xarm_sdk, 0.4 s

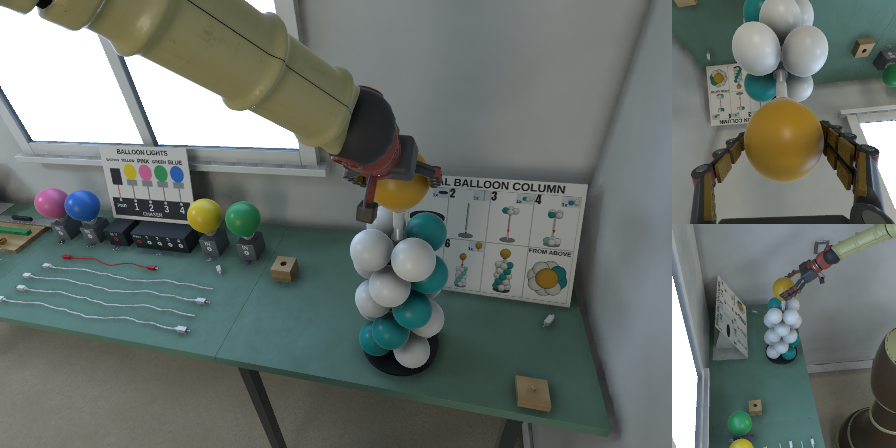R 702 1 456, 70 27 -67, -34 94 2, 108. Camera 192 -329 822, 57 56 -60, 63 -77 -10
arm.set_servo_cartesian([701.8, 1.2, 456.2, 178.4, 48.2, -161.1])
arm.set_gripper_position(693)

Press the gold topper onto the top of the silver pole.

arm.set_servo_cartesian([700.8, 1.8, 457.6, 178.5, 48.2, -161.0])
arm.set_gripper_position(849)
